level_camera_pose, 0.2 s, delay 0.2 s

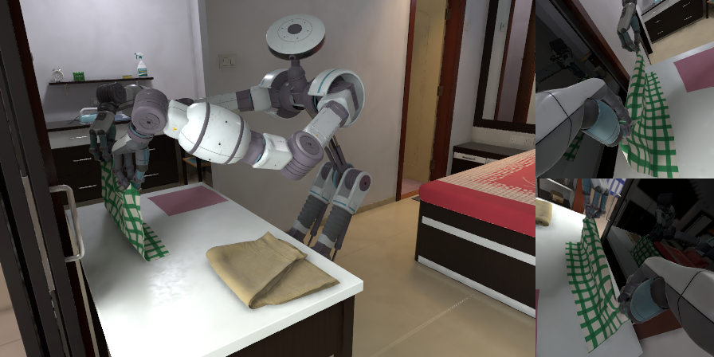R -602 318 1328, -1 100 -7, -15 -7 -99, 0, tips 21 53 151, 31 68 154, 6 68 153. L -387 317 993, -7 100 5, 84 8 -54, 0, tips 23 -51 151, 31 -70 154, 6 -67 152. Base. Camera 1394, -1 30 95, 100 3 0
R349579582499600493485493401000t500500500i500500500m500500500 L403579498493600505584508446000t500500500i500500500m500500500 B500500500

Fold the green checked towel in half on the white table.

R345585579499600493485493401000t504528487i498481491m501491496 L398584495493600504584508447000t501483493i499513495m500502499
